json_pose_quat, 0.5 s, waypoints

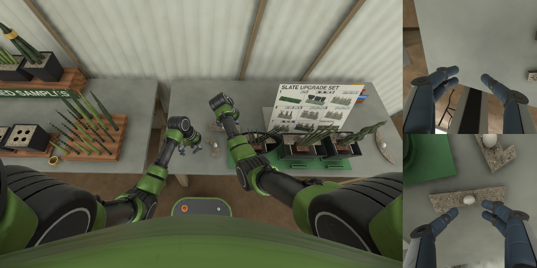R 574 -129 74, 11 6 -99, 8 99 7, 42, tips 0 -30 146, 12 29 147, -12 29 147. L 406 72 67, -21 17 -96, 10 -98 -20, 40, tips 0 29 146, 12 -28 147, -12 -28 146. Base. Camera 96 1 942, 43 1 -90, 2 -100 0
{"right": {"position": [0.574, -0.129, 0.074], "rotation": [0.053, 0.043, 0.997, 0.032], "gripper": 0.042, "thumb": [0.000, -0.030, 0.146], "index": [0.012, 0.029, 0.147], "middle": [-0.012, 0.029, 0.147]}, "left": {"position": [0.406, 0.072, 0.067], "rotation": [0.094, -0.989, -0.058, 0.099], "gripper": 0.040, "thumb": [0.000, 0.029, 0.146], "index": [0.012, -0.028, 0.147], "middle": [-0.012, -0.028, 0.146]}, "base": [0.000, 0.000, 0.000]}

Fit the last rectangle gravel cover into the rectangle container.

{"right": {"position": [0.575, -0.131, 0.030], "rotation": [0.052, 0.039, 0.997, 0.032]}, "left": {"position": [0.406, 0.072, 0.066], "thumb": [0.000, 0.030, 0.146]}}
